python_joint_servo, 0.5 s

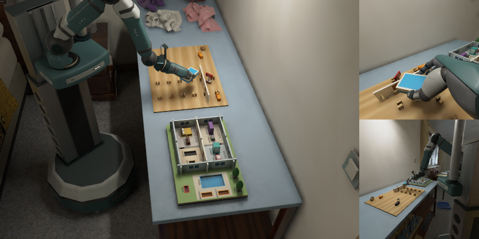R joints -50 42 122 -41 61, 411 468 116, -7 73 -68, 100 9 -1, 31, tips 15 15 124, 16 78 125, 6 45 63. Torso joints 668. Base. Camera 1364 -522 1214, -50 48 -72, 69 72 0
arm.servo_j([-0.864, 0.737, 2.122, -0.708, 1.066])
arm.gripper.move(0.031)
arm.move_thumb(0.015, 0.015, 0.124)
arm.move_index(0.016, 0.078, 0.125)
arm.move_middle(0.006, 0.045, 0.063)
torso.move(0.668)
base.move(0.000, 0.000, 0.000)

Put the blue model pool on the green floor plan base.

arm.servo_j([-0.643, 0.756, 2.060, -0.664, 1.061])
arm.gripper.move(0.017)
arm.move_thumb(0.016, 0.035, 0.121)
arm.move_index(0.016, 0.059, 0.122)
